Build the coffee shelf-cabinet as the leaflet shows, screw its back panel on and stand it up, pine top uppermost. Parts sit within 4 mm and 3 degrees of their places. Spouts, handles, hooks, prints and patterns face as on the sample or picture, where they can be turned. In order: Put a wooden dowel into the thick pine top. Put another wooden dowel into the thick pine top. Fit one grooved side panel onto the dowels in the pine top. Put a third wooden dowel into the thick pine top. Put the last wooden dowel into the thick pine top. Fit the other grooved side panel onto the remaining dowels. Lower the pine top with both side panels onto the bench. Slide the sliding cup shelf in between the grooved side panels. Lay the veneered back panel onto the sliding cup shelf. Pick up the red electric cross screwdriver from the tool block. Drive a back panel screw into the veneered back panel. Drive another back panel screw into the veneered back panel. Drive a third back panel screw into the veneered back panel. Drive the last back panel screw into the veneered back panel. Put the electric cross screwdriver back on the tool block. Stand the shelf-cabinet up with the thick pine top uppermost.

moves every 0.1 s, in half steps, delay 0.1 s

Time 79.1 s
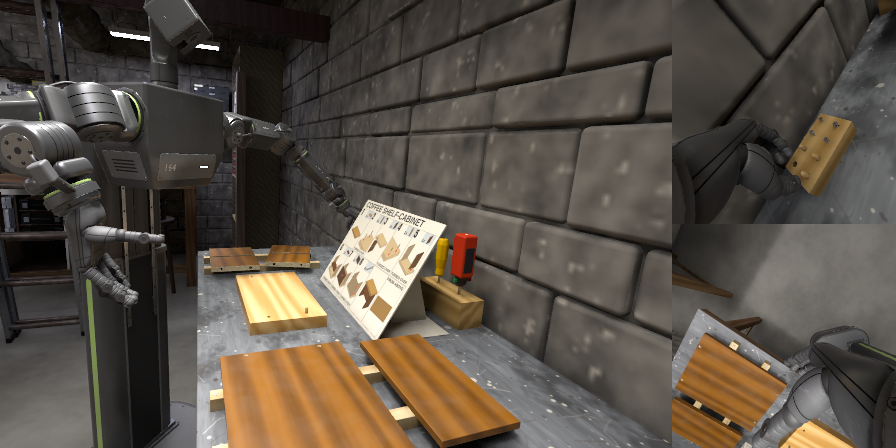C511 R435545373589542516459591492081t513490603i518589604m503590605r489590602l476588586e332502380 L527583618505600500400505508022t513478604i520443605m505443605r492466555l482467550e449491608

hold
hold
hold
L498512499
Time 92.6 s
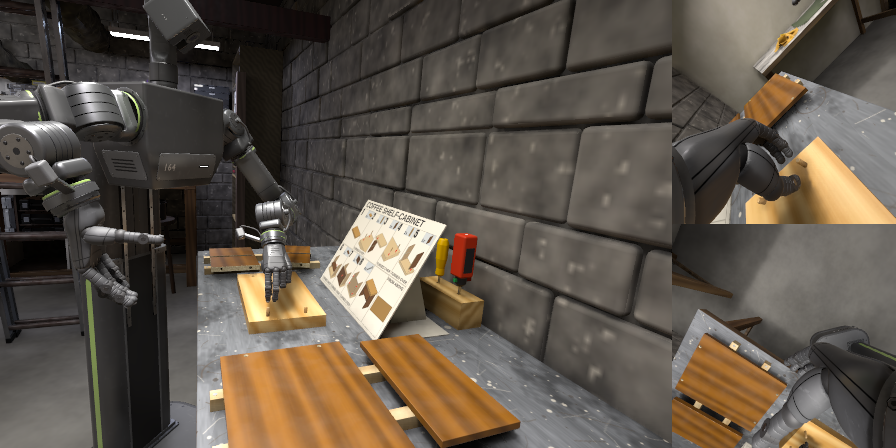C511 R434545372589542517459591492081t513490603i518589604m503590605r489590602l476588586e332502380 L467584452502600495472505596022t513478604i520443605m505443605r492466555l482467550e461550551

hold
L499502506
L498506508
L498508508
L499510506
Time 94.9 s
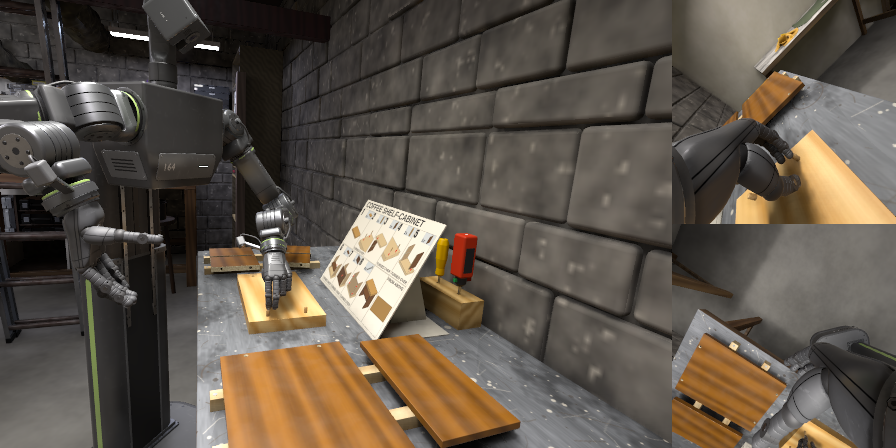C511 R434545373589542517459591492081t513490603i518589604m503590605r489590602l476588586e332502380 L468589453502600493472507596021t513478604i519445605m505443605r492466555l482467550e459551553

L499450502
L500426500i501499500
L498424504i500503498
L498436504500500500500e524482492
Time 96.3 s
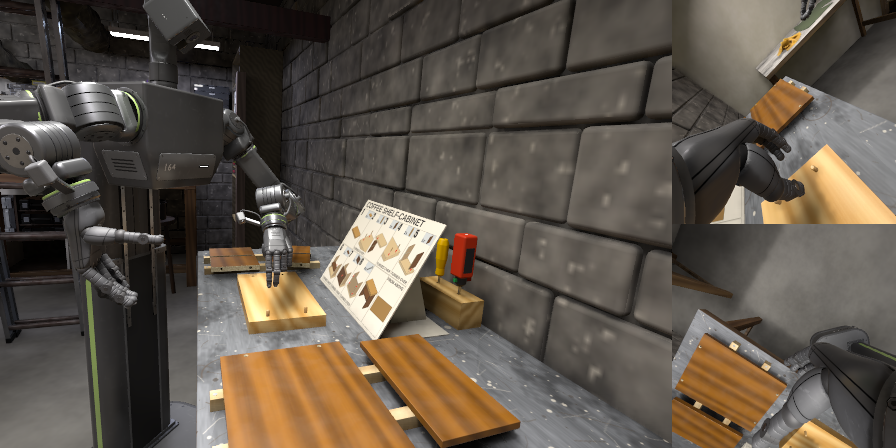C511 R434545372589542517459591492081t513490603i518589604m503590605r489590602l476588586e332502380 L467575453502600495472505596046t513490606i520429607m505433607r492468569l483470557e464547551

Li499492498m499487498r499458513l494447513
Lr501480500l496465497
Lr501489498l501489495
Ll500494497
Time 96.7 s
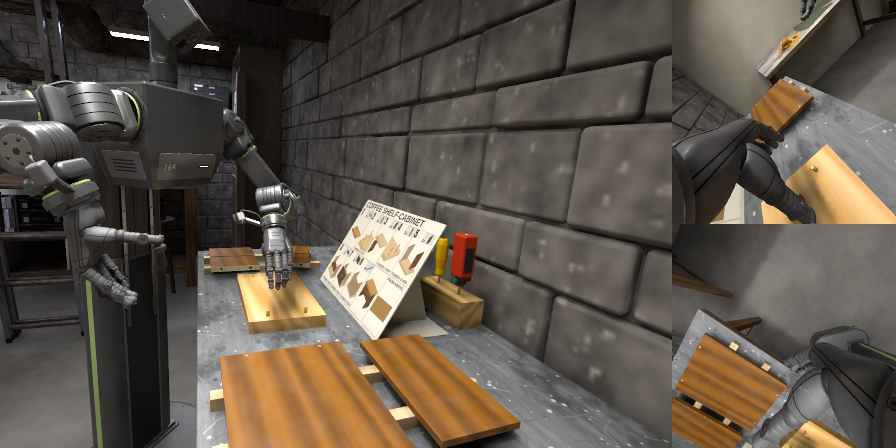C511 R435545372589542517459591492081t513490603i518589604m503590605r489590602l476588586e332502380 L467575453502600495472505596080t512510603i518411604m503412605r489417603l476418589e464547551

hold
hold
hold
hold
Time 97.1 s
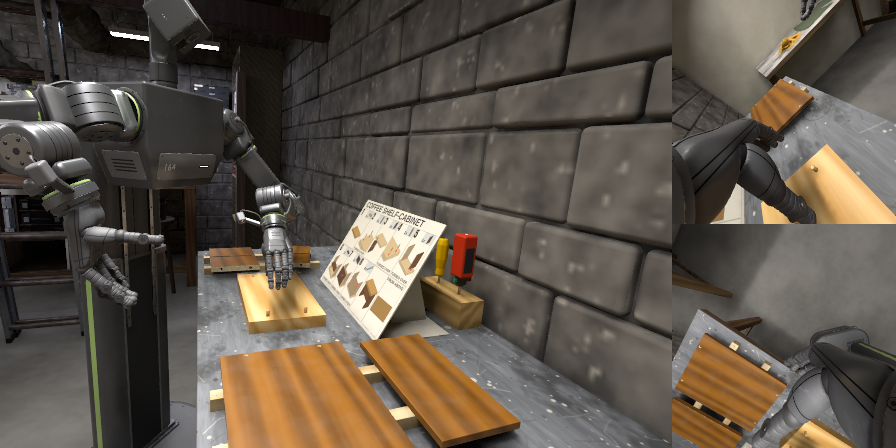C511 R435545372589542517459591492081t513490603i518589604m503590605r489590602l476588586e332502380 L467575453502600495472505596080t512511603i518411604m503411605r490410602l476412586e464547551

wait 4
L502498517499492506500t500493501i500505501m500503500r500504500l500502501
L507500533500482513500t500487501i500511501m500509500r500509500l500506503
L511502556501470521500t500485501i500514501m500512500r500513500l500508504
L516502574500460527500t500488500i500511500m500512500r500513500
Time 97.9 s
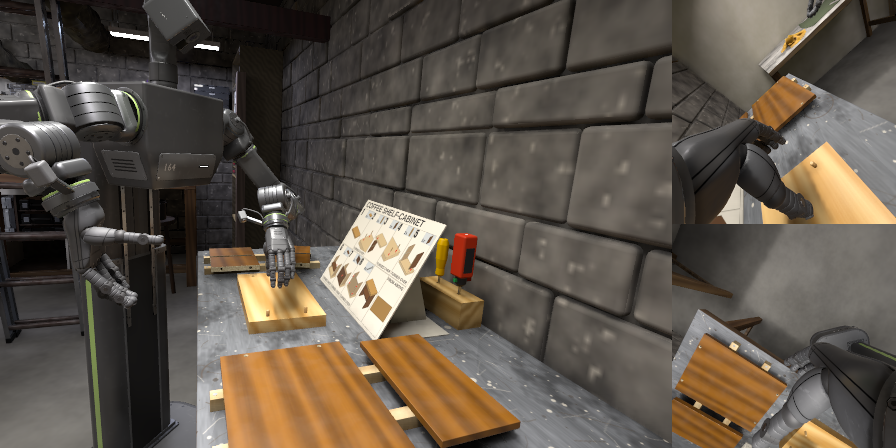C511 R435545372589542517459591492081t513490603i518589604m503590605r489590602l476588586e332502380 L468575456497600495466504594070t513501604i518420606m503417605r490416602l476416588e463547553

L519500584499452531500t500495500i500504500m500510500r500506500l501506503
L520498592499448536500t500496500i500504500m500505500r500505500l501508502
L519498593500448538500t500496500i500501500m500499500r500504500
L517496592500448538500t500491500i500503500m500499500e477472578
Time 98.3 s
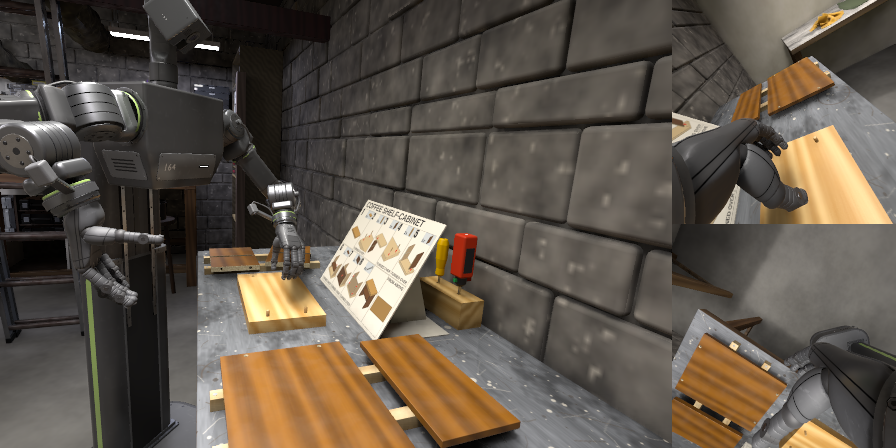C511 R434545372589542517459591492081t513490603i518589604m503590605r489590602l476588586e332502380 L471575470480598491441495580052t513493604i518428606m503428605r490426602l477426592e459546565

L515496592501448537500t500499500i500499500m500501500e489456582
L516494590501446537500t500502500i500501500m500503500e493446582
L518492591501446537500m500503500
L516490590500446538500
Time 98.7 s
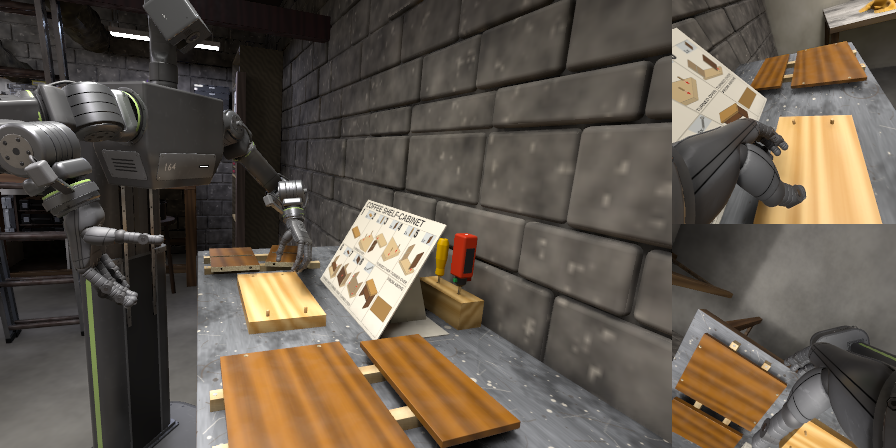C511 R435545372589542517459591492081t513490603i518589604m503590605r489590602l476588586e332502380 L473574485463591482421479558049t513490604i518429606m503428605r490429602l477428592e456540579

L516488590500448538500
L516488590498448538500
L519490589501448537500
L519490589501446537500
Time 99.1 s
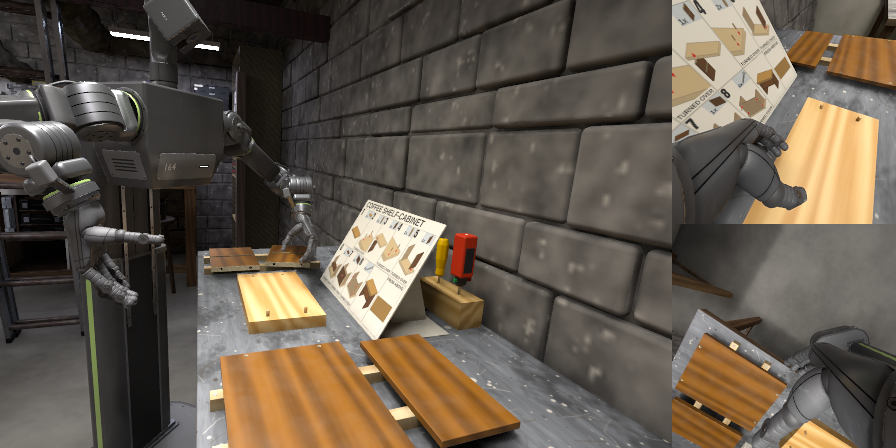C511 R435545373589542517459591492081t513490603i518589604m503590605r489590602l476588586e332502380 L476572500451581467414460532049t513492604i518429606m504429605r490429602l477428592e452530592

L522490588501446537500
L522492588500446538500
L524492587500448538500
L527494586500448538500
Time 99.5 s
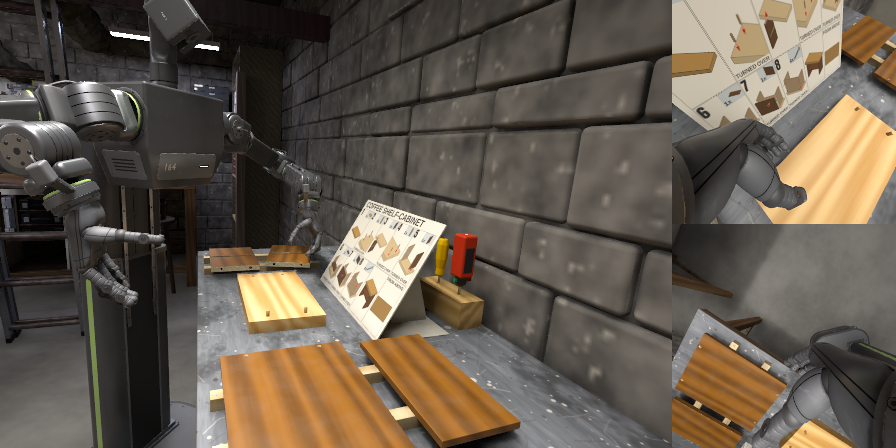C511 R435545373589542517459591492081t513490603i518589604m503590605r489590602l476588586e332502380 L480570515447569450419441504049t513492604i518429606m504429605r490429602l477428592e449515603

L531494588501448537500
L533496587499448536500
L536498587499446536500
L540500587501446537500
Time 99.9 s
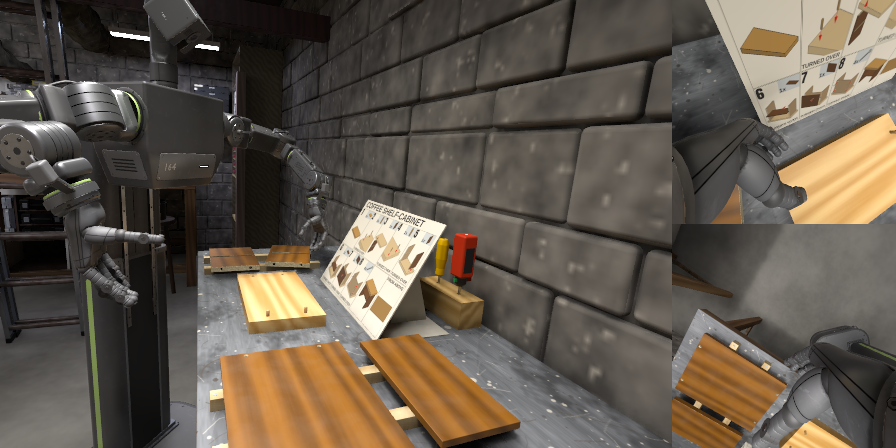C511 R435545373589542517459591492081t513490603i518589604m503590605r489590602l476588586e332502380 L485569529451557434437424481049t513492604i518429606m504429605r490429602l477428592e449496608

L545502587501446537500
L549506587501448537500
L550508585499450536500
L550510578498452533500
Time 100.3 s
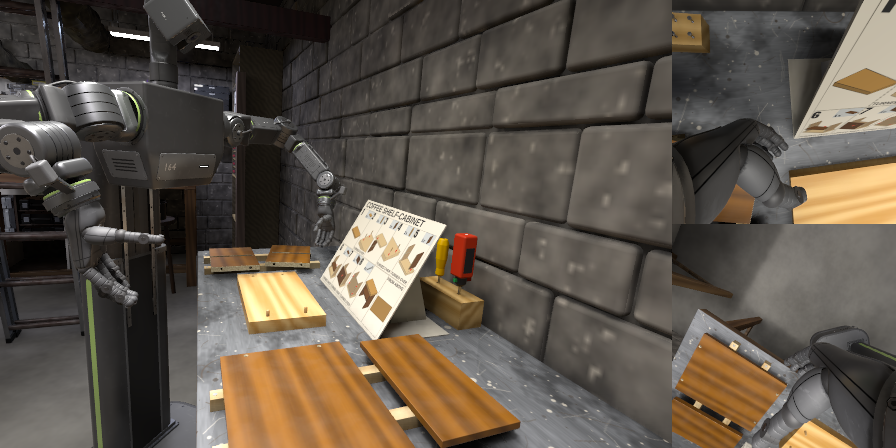C511 R435545373589542517459591492081t513490603i518589604m503590605r489590602l476588586e332502380 L494569544463548420464413465049t513492604i518429606m504429605r490429602l477428592e451485607

L541510564500462527500
L530508545501472521500
L516504526501484512500
hold
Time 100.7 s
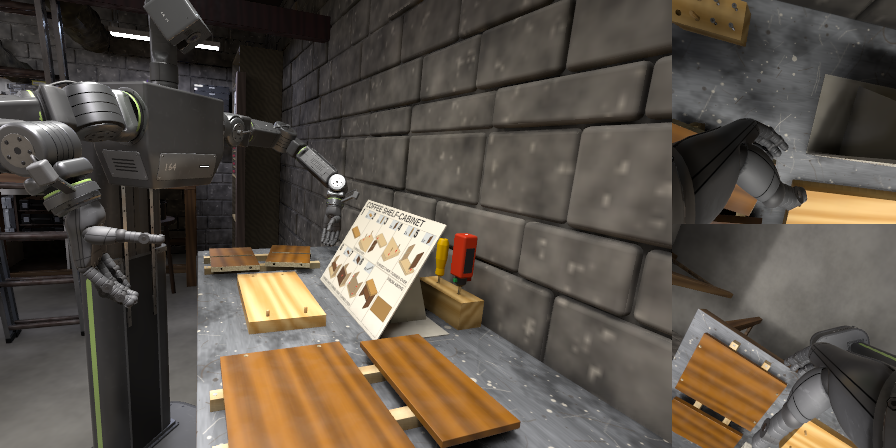C511 R435545373589542517459591492081t513490603i518589604m503590605r489590602l476588586e332502380 L501571554475542413487409460049t513492604i518429606m504429605r490429602l477428592e450489608

hold
hold
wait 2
L498500499
hold
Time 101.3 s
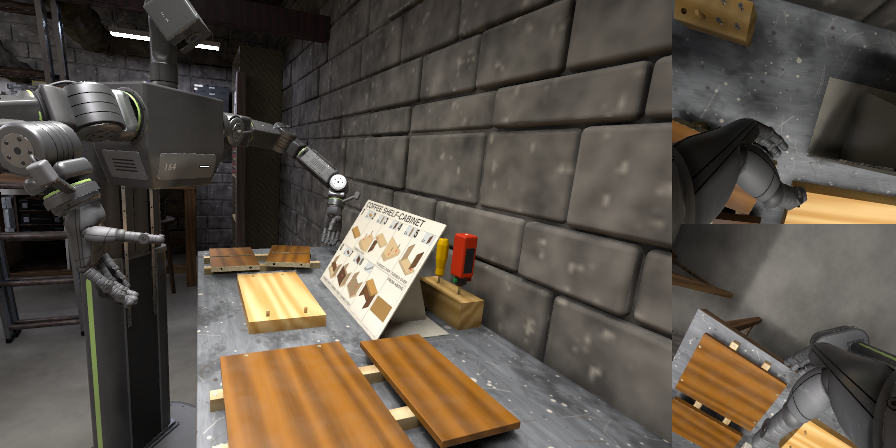C511 R435545373589542517459591492081t513490603i518589604m503590605r489590602l476588586e332502380 L502571555476542412489409460049t513492604i518429606m504429605r490429602l477428592e450490608

hold
L498498499
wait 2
B499499503
B494496513
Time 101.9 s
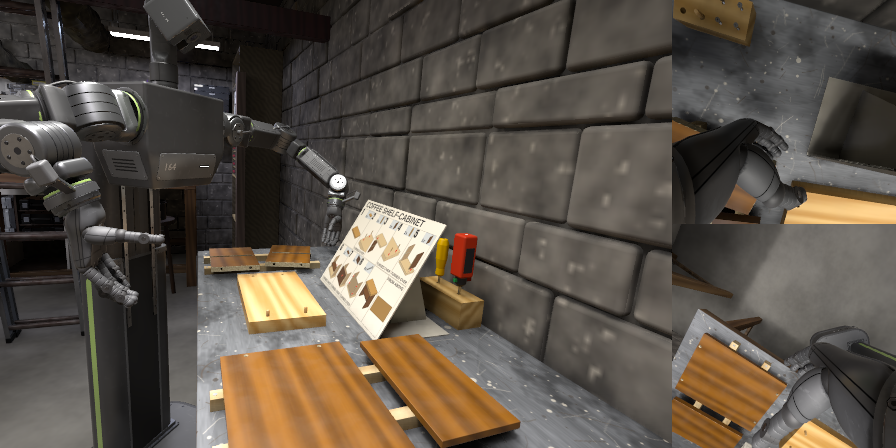C511 R435545373589542517459591492081t513490603i518589604m503590605r489590602l476588586e332502380 L502571555476542412489409460049t513492604i518429606m504429605r490429602l477428592e450490608

B488492527
B482488541
B477484552
B472480562
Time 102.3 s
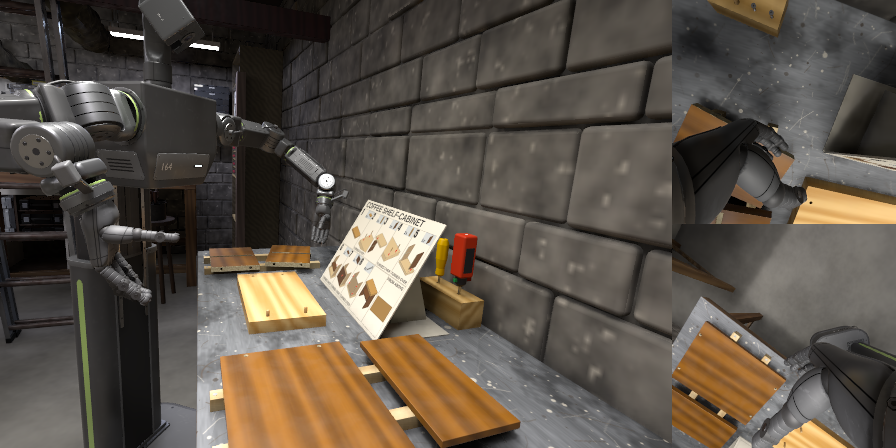C511 R439545377587542524459591489081t513490603i518589604m503590605r489590602l476588586e335502376 L490571564484542411493409459049t513492604i518429606m504429605r490429602l477428592e437490611

B469477570
B467476575
B467476577
B467476577
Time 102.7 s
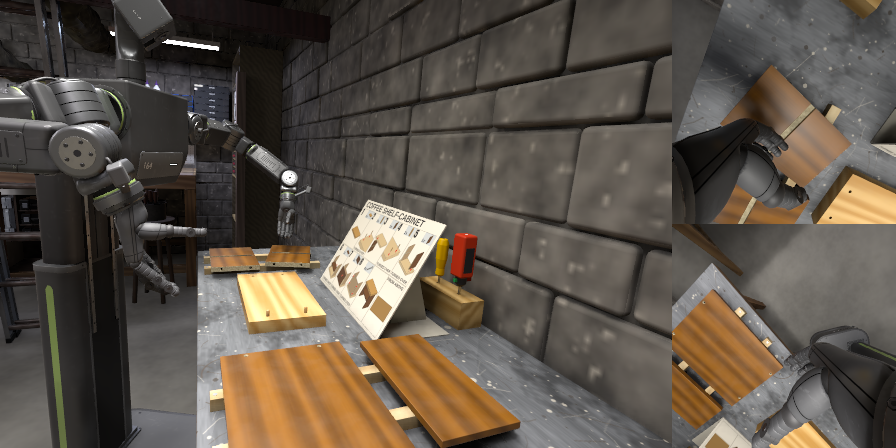C511 R446545386581542542463591481081t513490603i518589604m503590605r489590602l476588586e345502365 L458571580502542409501409458049t513492604i518429606m504429605r490429602l477428592e398490615

B469477573
B471479566
B475482557
B480486546
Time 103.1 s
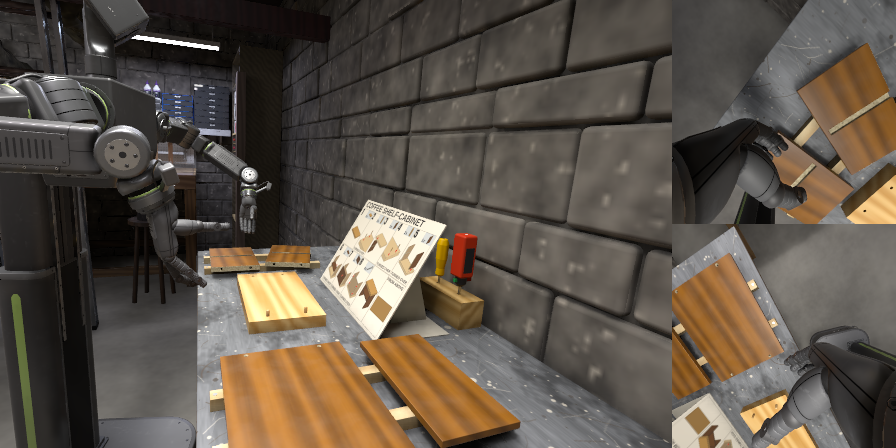C511 R452545397570542557468591473081t513490603i518589604m503590605r489590602l476588586e358502355 L424570589521542412510409459049t513492604i518429606m504429605r490429602l477428592e357490612

B486490533
B492494518
hold
hold
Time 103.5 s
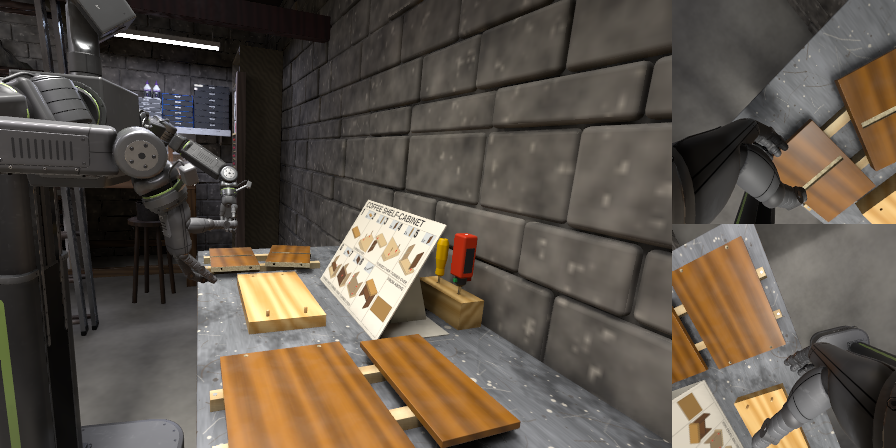C511 R454545402565542563470591471081t513490603i518589604m503590605r489590602l476588586e365502352 L410570590528542414513409460049t513492604i518429606m504429605r490429602l477428592e338490606

hold
hold
hold
hold
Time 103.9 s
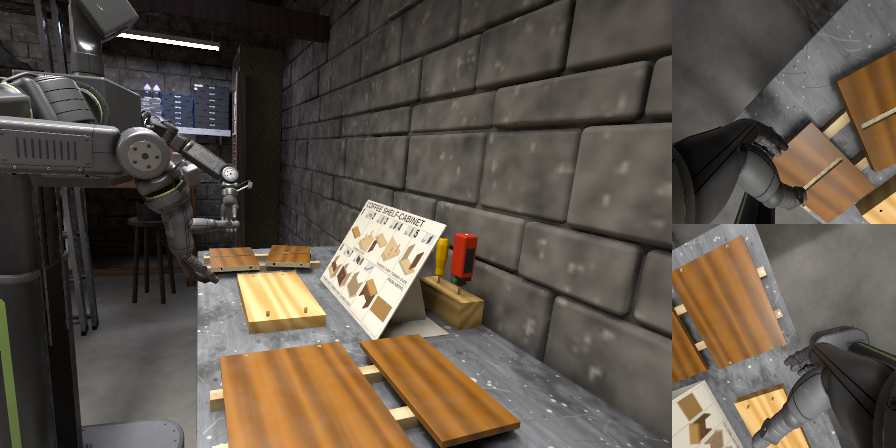C511 R455545402565542563470591471081t513490603i518589604m503590605r489590602l476588586e365502352 L411571591528542414513409460049t513492604i518429606m504429605r490429602l477428592e338490606

hold
hold
L496520498
L495542497500498500500
L493566496
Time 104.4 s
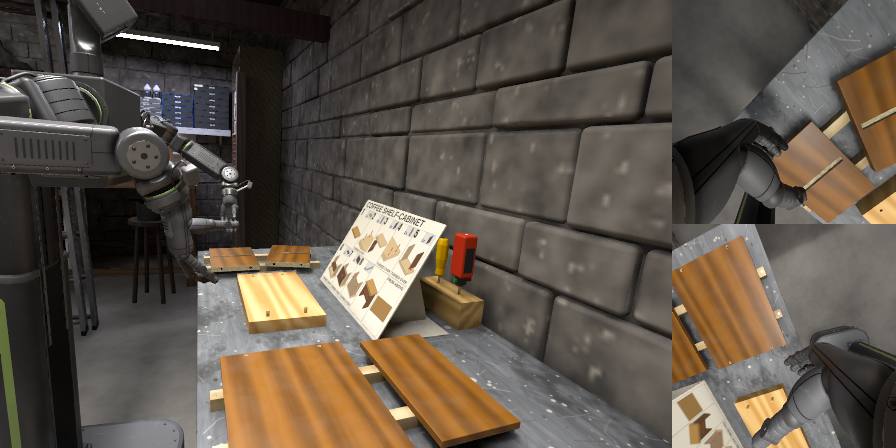C511 R454545402565542563470591471081t513490603i518589604m503590605r489590602l476588586e365502352 L410571591528542414513409460049t513492604i518429606m504429605r490429602l477428592e337491606

L492578498500496500500
L491582495
L493578492503496499500
L498560483
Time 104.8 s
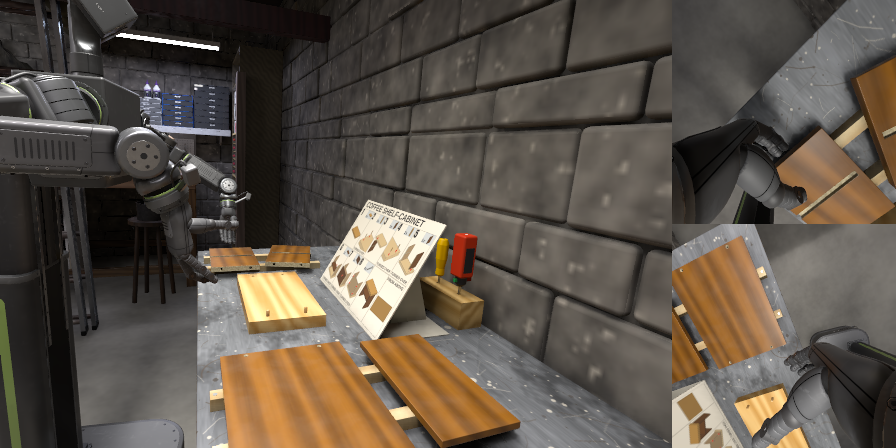C511 R454545402565542563470591471081t513490603i518589604m503590605r489590602l476588586e365502352 L409584590529541414514409461049t513492604i518429606m504429605r490429602l477428592e336504604

L503538472
L511518463
L513508457
L514504456500500500500
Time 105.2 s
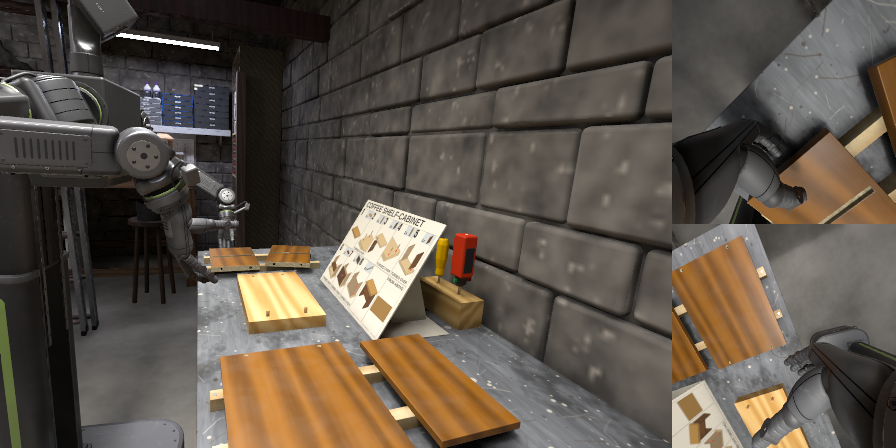C511 R454545402565542563470591471081t513490603i518589604m503590605r489590602l476588586e365502352 L410592586530542415514409460049t513492604i518429606m504429605r490429602l477428592e336512602

L512502459
L509502471
L504500484
Lm500498500
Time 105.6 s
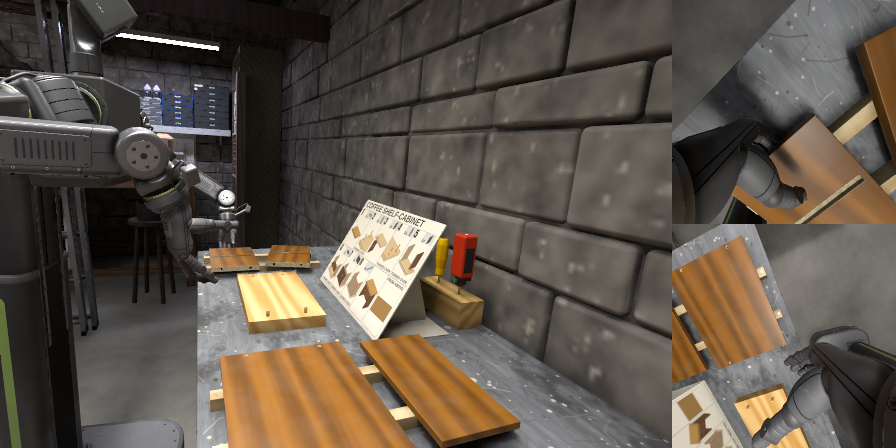C511 R454545402565542563470591471081t513490603i518589604m503590605r489590602l476588586e365502352 L412593580530542415514409460049t513492604i518429606m504431605r490429602l477427591e337514602

hold
L498500499m500497500
Lt500497500i500502500m500502500r500503500l500501500
Lt500492500i500508500m500508500r500508500
Lt500488500i500511500m500511500r500512500
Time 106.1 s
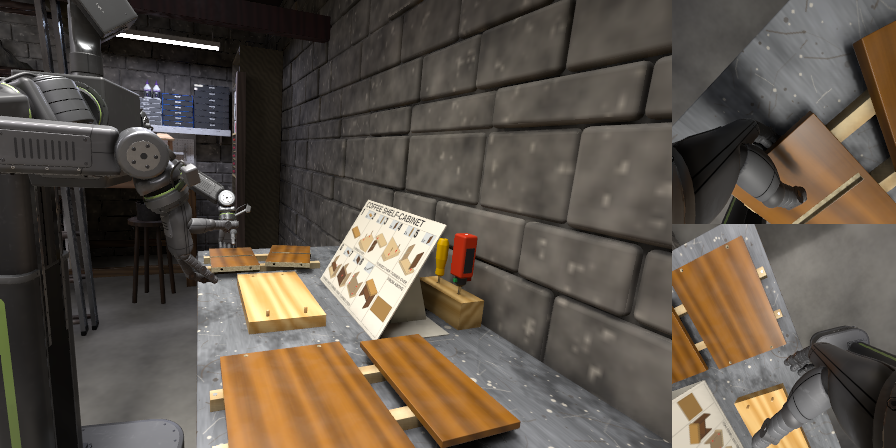C511 R454545402565542563470591471081t513490603i518589604m503590605r489590602l476588586e365502352 L412593579530542415514409460046t513490604i518430606m504432605r490431602l477427591e337514602

Lt500489500i500512500m500512500r500512500
Lt500489500i500498500m500512500r500512500
Lt500490500m499500500r500497500
Lt500496499i500505499m500500499r500502500l500502500
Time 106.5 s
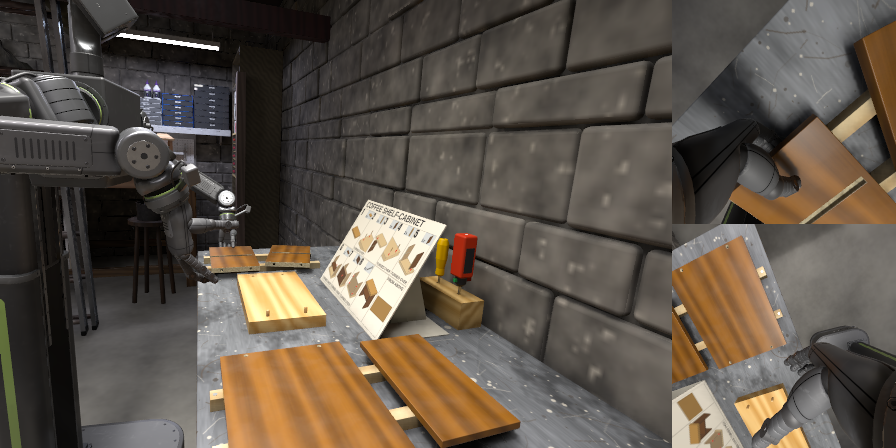C511 R454545402565542563470591471081t513490603i518589604m503590605r489590602l476588586e365502352 L412593579530542415514409460023t513477605i518438606m504445606r490444602l477428591e337514602

Lt501488495i499516497m500502498r500503499
Lt503478490i499521495m501508497r500505499l500503501
Lt503477489i499516495m500508497r500505498l500503501
Lt503477488i500517494m500509497r500505499
Lt503477489m500510497l500501500
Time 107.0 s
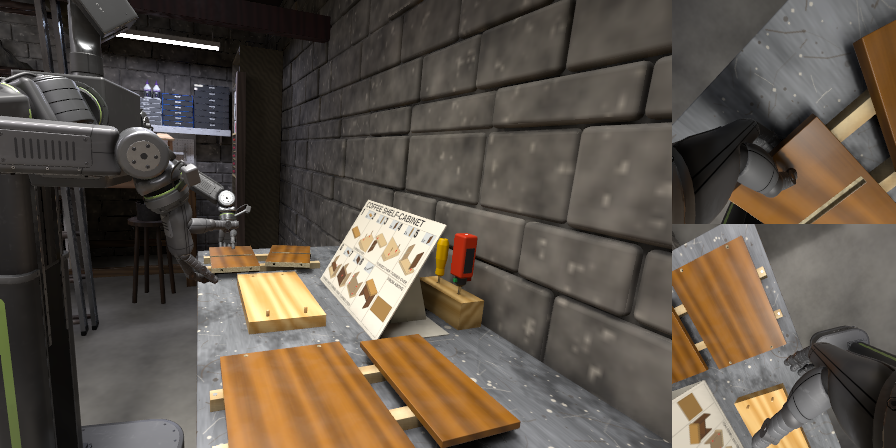C511 R454545402565542563470591471081t513490603i518589604m503590605r489590602l476588586e365502352 L412593579530542415514409460012t513469602i517445605m503445604r489444602l477432592e337514602

Li500518494l500499500
Li499517494
Lr501505498
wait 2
L498496499
L498492499
L500480496504500502500
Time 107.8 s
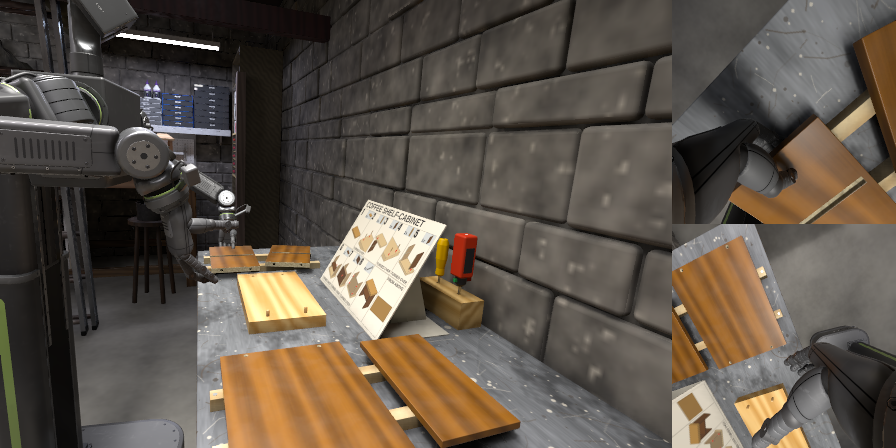C511 R454545402565542563470591471081t513490603i518589604m503590605r489590602l476588586e365502352 L412593579531542414514409460011t513470603i518446605m503446605r490445602l477431592e337514602

L502464492507500504500
L505444482510500503500t503476488r500504499
L506428476513500505500
L509420466513500505500t503474487i499518494m501510497r500503499
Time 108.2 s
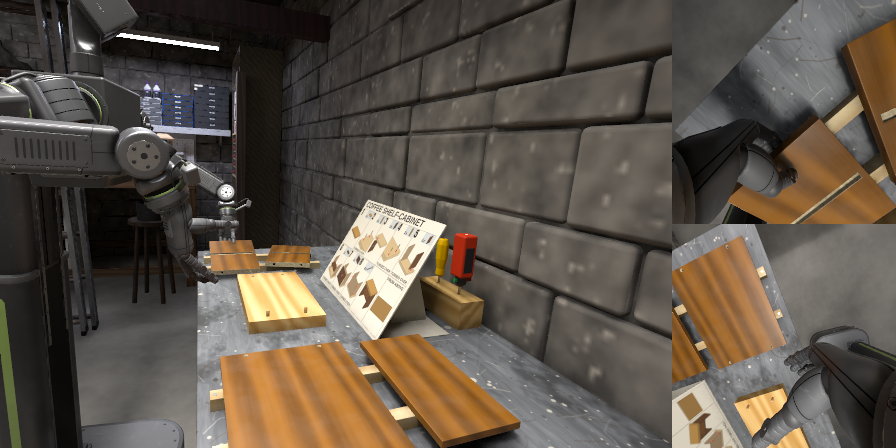C511 R454545402565542563470591471081t513490603i518589604m503590605r489590602l476588586e365502352 L413586577530546416515411457011t513470603i518447605m503446605r490445602l477431592e337509603

L511418461515500506500
L515420454515500506500
L517424450519500507500
L517430446524500510500t502474488i497514495m500506498r500500501l500499500
